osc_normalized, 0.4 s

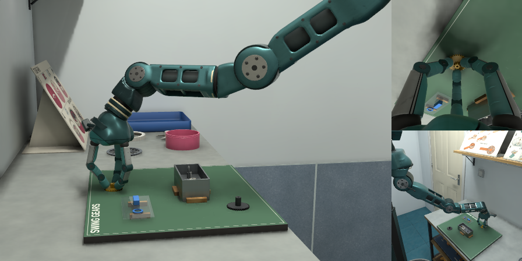R 657 133 35, 0 0 -100, -70 -71 0, 17, tips 0 -17 153, 15 8 152, -15 8 152. Base. Camera 8 1067 373, 42 -89 -19, -90 -43 0

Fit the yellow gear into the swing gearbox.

[0.000, 0.000, 0.000, 0.000, 0.000, 0.000, 1.00, 0.000, 0.027, -0.005, -0.026, -0.012, -0.001, 0.023, -0.019, -0.007, 0.000, 0.000, 0.000]
